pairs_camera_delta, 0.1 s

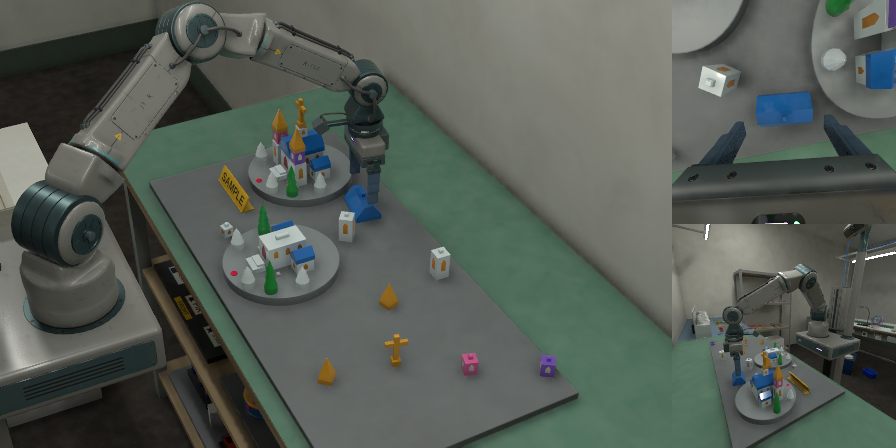R 55 -82 1999, 0 80 60, -30 -58 76, 98. Base. Camera 2052, 0 -79 -61

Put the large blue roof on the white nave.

position x=+0 y=+6 z=+5 | base forward=+0 left=+0 turn_left=+0.0
